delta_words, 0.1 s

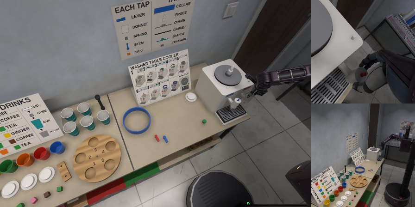R 587 782 559, -15 98 -9, 83 18 53, 38, tips 13 14 105, 21 64 105, 5 64 106, -8 35 48, -18 35 43. Base. Camera 988, 2 85 53, 100 -2 0

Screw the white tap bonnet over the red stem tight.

R right 1 ccw 27 open 6t500497500i500503500m500503500r500499504l500498504 B500500500
